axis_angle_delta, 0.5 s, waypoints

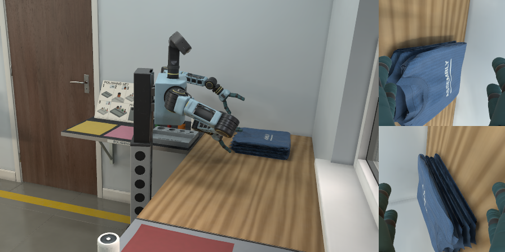R 398 -46 130, 90 16 -41, -40 -7 -91, 112, tips 18 -66 131, 19 66 131, -19 66 131, -19 -66 131. L 467 379 220, 77 -17 -61, 60 -13 79, 112, tips 18 66 131, 19 -66 132, -19 -66 132, -19 66 131. Base. Camera 74 -1921 779, 4 95 -30, 100 -3 5

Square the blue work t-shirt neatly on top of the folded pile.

done
